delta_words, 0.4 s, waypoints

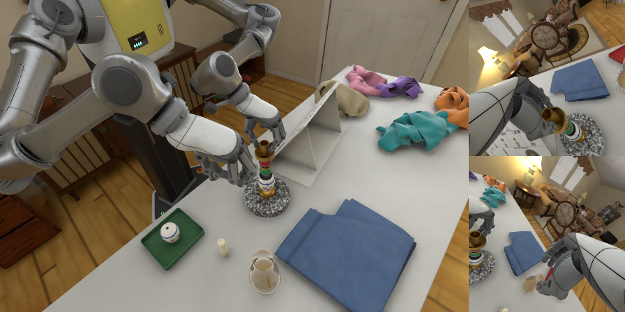R -57 348 300, 0 100 0, 97 0 -24, 39, tips 14 23 134, 25 78 136, 7 78 136, -11 44 71. L 27 457 495, -1 100 0, -96 -1 27, 25, tips 15 -30 134, 25 -71 135, 7 -70 135, -11 -44 62. Camera 1492, -9 70 71, 99 12 0

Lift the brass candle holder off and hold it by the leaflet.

R right 0 close 1t500500500r500500500 L right 0 cw 37 open 7t500503500i500495500m500495500r500500500
